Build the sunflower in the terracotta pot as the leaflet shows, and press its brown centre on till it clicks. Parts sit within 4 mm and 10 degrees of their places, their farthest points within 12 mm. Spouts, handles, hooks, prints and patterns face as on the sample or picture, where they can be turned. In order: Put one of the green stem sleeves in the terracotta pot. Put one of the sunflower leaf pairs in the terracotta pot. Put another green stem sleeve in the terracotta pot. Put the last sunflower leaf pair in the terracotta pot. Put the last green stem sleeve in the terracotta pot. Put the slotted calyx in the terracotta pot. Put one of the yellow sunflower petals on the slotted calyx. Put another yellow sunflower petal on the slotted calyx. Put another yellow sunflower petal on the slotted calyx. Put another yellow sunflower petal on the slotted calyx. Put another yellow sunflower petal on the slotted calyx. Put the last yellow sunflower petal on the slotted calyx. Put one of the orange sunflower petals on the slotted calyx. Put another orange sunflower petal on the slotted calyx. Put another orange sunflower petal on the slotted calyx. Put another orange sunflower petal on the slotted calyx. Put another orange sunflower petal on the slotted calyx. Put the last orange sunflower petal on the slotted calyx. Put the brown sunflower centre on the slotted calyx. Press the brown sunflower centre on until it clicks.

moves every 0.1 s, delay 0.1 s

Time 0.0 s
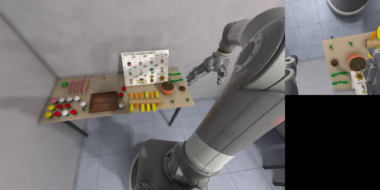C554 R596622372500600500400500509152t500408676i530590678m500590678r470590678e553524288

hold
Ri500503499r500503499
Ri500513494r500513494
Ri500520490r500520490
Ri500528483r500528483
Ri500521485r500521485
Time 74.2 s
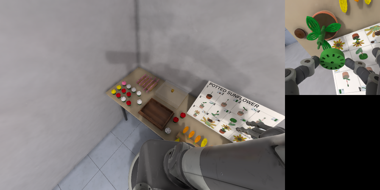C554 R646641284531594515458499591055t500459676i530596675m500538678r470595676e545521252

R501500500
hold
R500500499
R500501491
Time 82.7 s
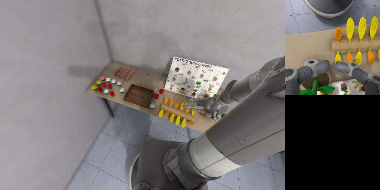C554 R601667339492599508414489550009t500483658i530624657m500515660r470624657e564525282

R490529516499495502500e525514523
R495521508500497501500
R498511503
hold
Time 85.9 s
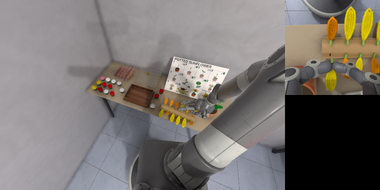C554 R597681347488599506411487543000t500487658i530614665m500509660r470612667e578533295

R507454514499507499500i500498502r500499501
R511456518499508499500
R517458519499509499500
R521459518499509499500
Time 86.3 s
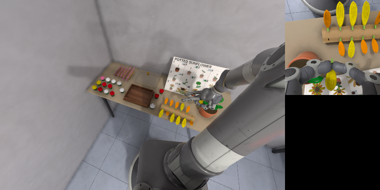C554 R601661354491599507416489553000t500487658i530612667m500509660r470611668e568527288

R527461516499509499500
R532465514499508499500
R538472512499509499500
R542480509499510499500
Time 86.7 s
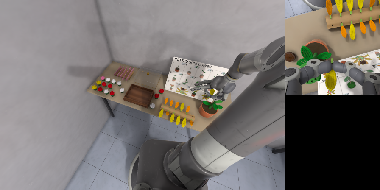C554 R614645360494600506423491564000t500487658i530611667m500509660r470611668e567526287

R544491507499511499500
R542501505499511499500
R531509503499508498500
R519512501500505498500
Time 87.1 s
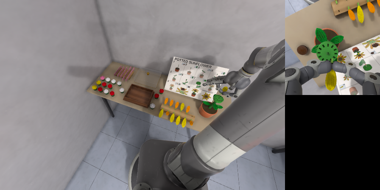C554 R632642363496600505435493575000t500487658i530611667m500509660r470611668e574530292

R507508500
R502503499
R500500500500500500500
hold
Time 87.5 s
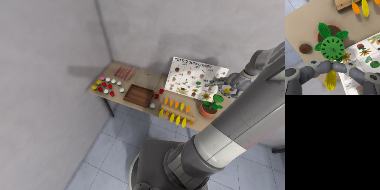C554 R635645363497600506437494577000t500487658i530611667m500509660r470611668e577532294

hold
R500502500500500496500
R499503501501500493500
R498504501501500492500
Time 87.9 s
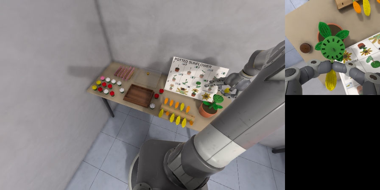C554 R635646364500600506437496577000t500487658i530611667m500509660r470611668e577532294

R499504501501500492500
R500504501501500495500
R500504500
R500505500
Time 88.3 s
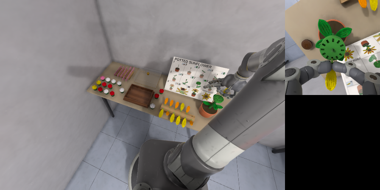C554 R635647364509599507437500578000t500487658i530611667m500509660r470611668e573530294

R500506500
hold
hold
hold
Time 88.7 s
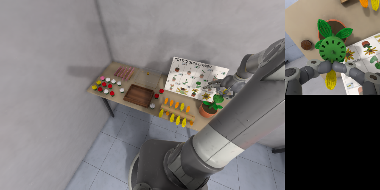C554 R635649364509599507437500577000t500487658i530611667m500509660r470611668e574531294

R499502500
R500505500
R500506500
R500505500
hold
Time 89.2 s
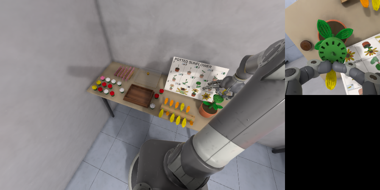C554 R635651364509599507437500577000t500487658i530611667m500509660r470611668e574531295

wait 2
Rt500501500m500499500
Rt500500501m500499500
Rt500498500m500502500
Rt500497500m500503500
Rt500496500m500504500
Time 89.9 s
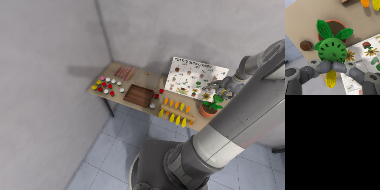C554 R635651364509599507437500577000t500487658i530611667m500509660r470611668e574531295

Ri500504497m500504500r500505497
Rt500498500i500505497r500505496
hold
R500494500t500499500r500502498
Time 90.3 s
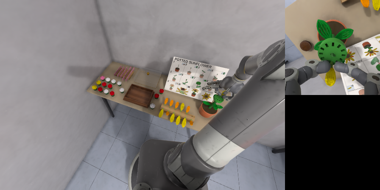C554 R635651364509599507437500577007t500484658i530613666m500513660r470614666e574531295

R499484500
R488481499500498500500i500503497r500508493
R470485497499494501500i500506495r500507494
R456494495499491502500i500507494
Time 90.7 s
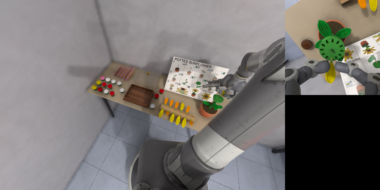C554 R633646364509599507436500577008t500483658i530617664m500514660r470612667e571530292

R450505494499489503500r500507495
R450514495499489503500i500503497
R451520495498491503500
R453525494498492503500r500505496
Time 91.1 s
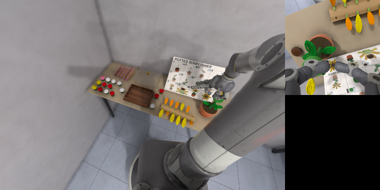C554 R612647362505600507425499566008t500483658i530623658m500514660r470616665e563526287

R455529495499492503500r500505496
R457531495499493502500r500505496
R458533494499494502500r500505495
R458533494499494502500
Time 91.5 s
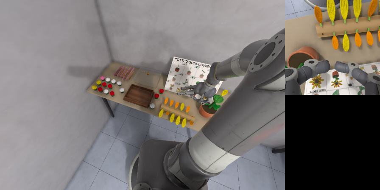C554 R592660359501600505418498557008t500483658i530624657m500514660r470621660e560525288

R458532493499493502500
R458530492499493502500
R457526491499494502500
R464523493500495502500
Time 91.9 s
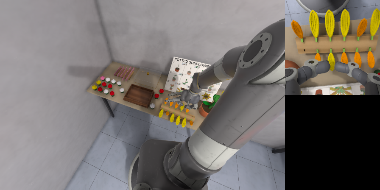C554 R576673356498600503413497549008t500483658i530624657m500514660r470624657e560527294

R478520495500496501500
R490515497
R497507499
hold
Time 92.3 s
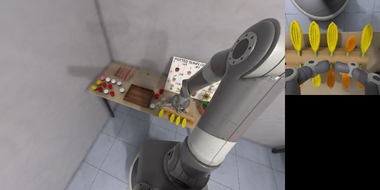C554 R563683353497600502410496543008t500483658i530624657m500514660r470625657e560530300

hold
hold
hold
R500508500
